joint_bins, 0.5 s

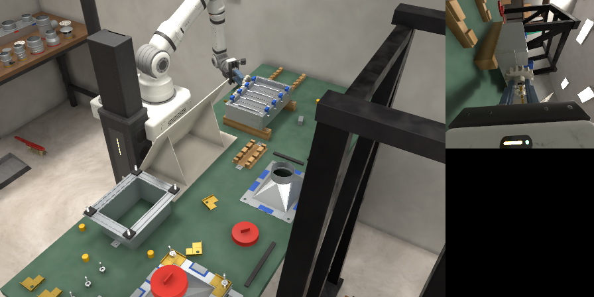R joints 9 54 121 -67 92 86, 350 -255 88, -53 -85 0, 0 0 100, 22. Torso joints 532. Base. Camera -1077 -1043 1051, 65 41 -64, 52 -85 -1

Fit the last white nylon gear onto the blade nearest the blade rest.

140 128 126 116 128 125 1 128 128 128 128
